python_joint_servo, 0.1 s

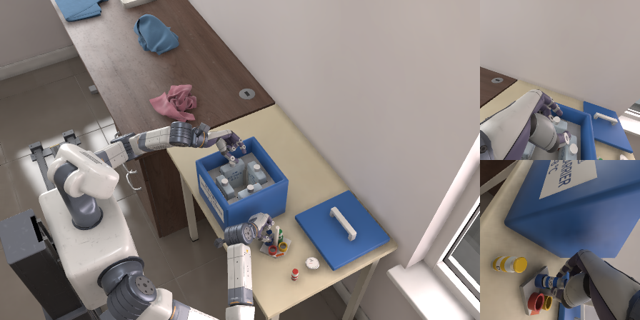R joints 41 31 -59 109 19 -65 -6, 578 -74 67, 50 -29 -81, 50 87 0, 8, tips 15 31 124, 15 62 125, 7 45 62, -10 43 56, -22 42 51. L joints 43 39 -30 125 33 -81 97, 580 132 289, 38 -66 -65, -87 -50 0, 20, tips 15 -22 124, 15 -71 125, 6 -43 74, -10 -41 66, -21 -39 59. Torso joints 636. Base. Camera 62 -807 1557, 31 56 -77, 87 -49 -1
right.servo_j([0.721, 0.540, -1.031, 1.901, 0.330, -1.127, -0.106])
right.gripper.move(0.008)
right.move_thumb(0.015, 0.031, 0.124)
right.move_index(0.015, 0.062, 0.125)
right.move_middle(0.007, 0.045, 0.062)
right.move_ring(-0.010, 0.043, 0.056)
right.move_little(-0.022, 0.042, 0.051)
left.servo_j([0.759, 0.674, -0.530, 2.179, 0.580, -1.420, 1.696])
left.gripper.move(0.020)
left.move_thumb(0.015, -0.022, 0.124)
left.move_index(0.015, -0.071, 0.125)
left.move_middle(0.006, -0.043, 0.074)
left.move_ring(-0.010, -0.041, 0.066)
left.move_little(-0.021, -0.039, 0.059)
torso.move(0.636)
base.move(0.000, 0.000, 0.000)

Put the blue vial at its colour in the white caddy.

right.servo_j([0.706, 0.553, -1.035, 1.994, 0.291, -1.197, -0.077])
right.gripper.move(0.000)
right.move_thumb(0.015, 0.044, 0.121)
right.move_index(0.017, 0.048, 0.121)
right.move_ring(-0.011, 0.043, 0.055)
right.move_little(-0.021, 0.041, 0.051)
left.servo_j([0.759, 0.675, -0.530, 2.181, 0.580, -1.421, 1.697])
left.move_thumb(0.016, -0.023, 0.124)
left.move_middle(0.006, -0.044, 0.074)
left.move_ring(-0.010, -0.041, 0.065)
